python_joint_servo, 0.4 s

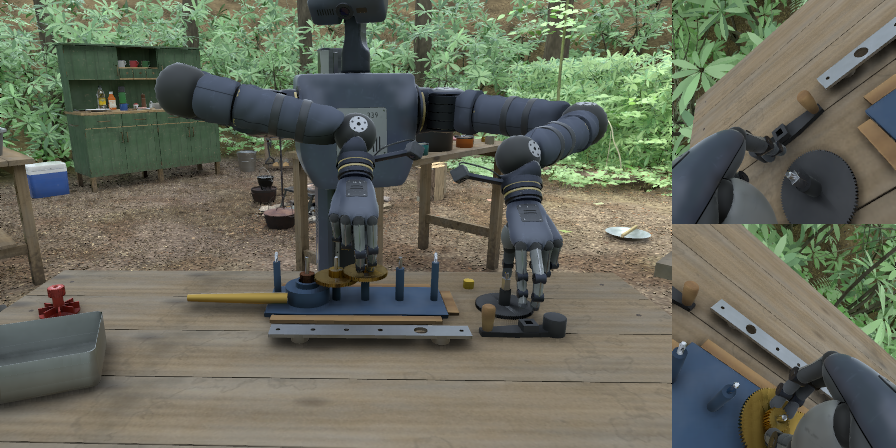R joints 103 30 -108 111 59 -78 99, 547 -93 75, 0 0 -100, 98 -21 -1, 15, tips 15 32 124, 24 62 125, 7 62 125, -10 42 56, -22 41 51. L joints 86 43 -94 100 -124 60 -125, 606 148 36, -1 0 -100, -98 21 1, 96, tips 15 12 123, 24 -104 125, 6 -106 125, -10 -40 66, -22 -39 59. Torso joints 586. Base. Camera 1305 -274 360, -95 17 -27, 18 98 -1
right.servo_j([1.793, 0.530, -1.884, 1.929, 1.028, -1.370, 1.723])
right.gripper.move(0.015)
right.move_thumb(0.015, 0.032, 0.124)
right.move_index(0.024, 0.062, 0.125)
right.move_middle(0.007, 0.062, 0.125)
right.move_ring(-0.010, 0.042, 0.056)
right.move_little(-0.022, 0.041, 0.051)
left.servo_j([1.494, 0.743, -1.635, 1.740, -2.159, 1.044, -2.184])
left.gripper.move(0.096)
left.move_thumb(0.015, 0.012, 0.123)
left.move_index(0.024, -0.104, 0.125)
left.move_middle(0.006, -0.106, 0.125)
left.move_ring(-0.010, -0.040, 0.066)
left.move_little(-0.022, -0.039, 0.059)
torso.move(0.586)
base.move(0.000, 0.000, 0.000)

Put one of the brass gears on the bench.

right.servo_j([1.847, 0.540, -1.830, 1.923, 1.106, -1.410, 1.667])
right.gripper.move(0.000)
right.move_thumb(0.017, 0.047, 0.119)
right.move_index(0.023, 0.054, 0.123)
right.move_middle(0.006, 0.055, 0.122)
right.move_little(-0.021, 0.041, 0.051)
left.gripper.move(0.087)
left.move_thumb(0.015, 0.005, 0.125)
left.move_index(0.024, -0.100, 0.125)
left.move_middle(0.006, -0.099, 0.125)
left.move_ring(-0.010, -0.041, 0.066)
left.move_little(-0.021, -0.039, 0.060)
